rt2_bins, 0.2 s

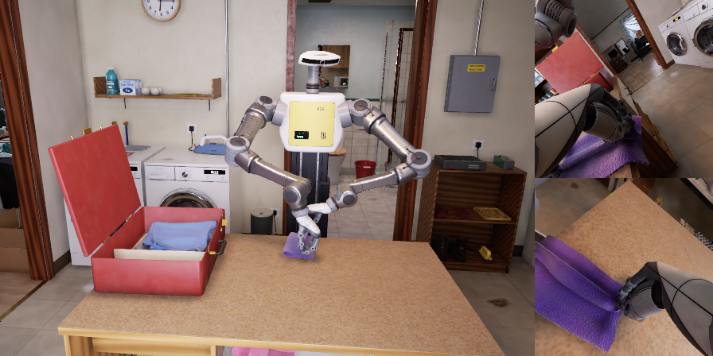R 641 -23 33, -2 -34 -94, 8 94 -34, 0, tips 19 50 132, 26 63 136, 6 61 135, -11 55 132. L 427 -8 32, -1 -31 -95, 0 95 -31, 0, tips 19 -50 132, 29 -53 134, 7 -62 136, -11 -54 131. Base. Camera 2147 -31 729, -96 -8 -27, -9 100 1

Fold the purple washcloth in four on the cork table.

0 128 128 128 128 128 128 255 125 106 138 130 140 133 129 134 131 128 131 128 128 128 128 128 128 128 255 125 151 138 131 115 133 128 120 131 128 124 128 128 128 128
